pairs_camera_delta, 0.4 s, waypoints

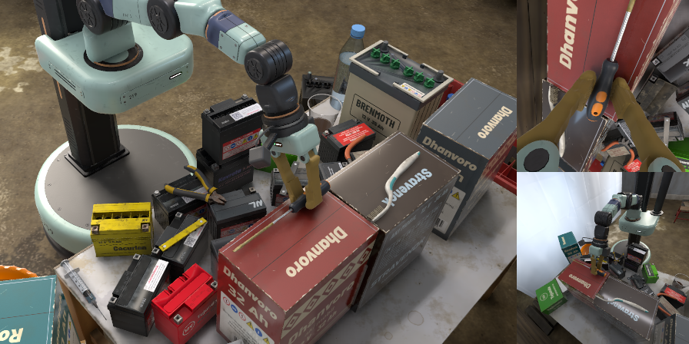R 75 38 864, 27 87 42, -65 -16 74, 19. Camera 915, 7 -69 -72

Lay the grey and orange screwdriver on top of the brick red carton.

position x=+0 y=+2 z=+2 grip=-5
